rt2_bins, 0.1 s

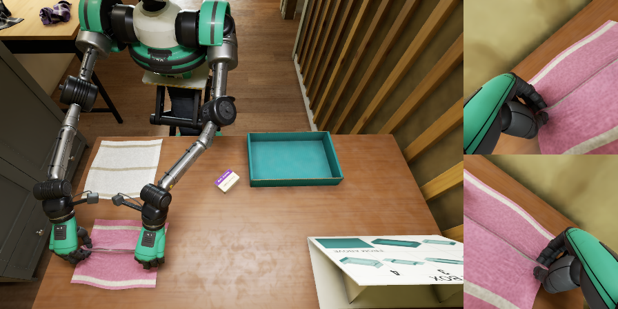R 748 -82 16, 0 9 -100, 99 17 2, 3, tips 14 43 122, 16 61 125, 3 60 124, -13 56 122, -27 58 109. L 733 109 16, 1 -10 -99, -100 1 -2, 2, tips 15 -43 122, 18 -60 125, 5 -59 124, -12 -55 122, -27 -57 109. Base. Camera 833 375 774, -54 -8 -84, -15 99 0

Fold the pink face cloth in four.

0 128 128 128 128 128 128 255 128 128 128 128 128 128 128 128 128 128 128 128 128 128 128 128 128 128 128 128 128 255 128 128 128 128 128 128 128 128 128 128 128 128 128 128 128 128 128 128
